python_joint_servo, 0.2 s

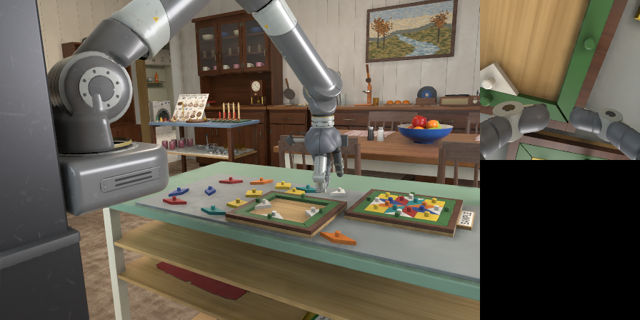R joints 11 44 -6 95 -4 46 -51, 635 -154 71, 4 0 -100, 95 32 4, 18, tips 0 -22 158, 30 125 156, 0 20 160, -30 123 158. Torso joints 738. Base. Camera -268 -619 357, 75 64 -19, 64 -77 -4
arm.servo_j([0.188, 0.761, -0.108, 1.664, -0.069, 0.794, -0.899])
arm.gripper.move(0.018)
arm.move_thumb(0.000, -0.022, 0.158)
arm.move_index(0.030, 0.125, 0.156)
arm.move_middle(0.000, 0.020, 0.160)
arm.move_ring(-0.030, 0.123, 0.158)
torso.move(0.738)
base.move(0.000, 0.000, 0.000)

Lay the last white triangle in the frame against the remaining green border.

arm.servo_j([0.164, 0.849, -0.106, 1.486, -0.095, 0.892, -0.889])
arm.move_index(0.030, 0.125, 0.157)
arm.move_ring(-0.030, 0.125, 0.156)
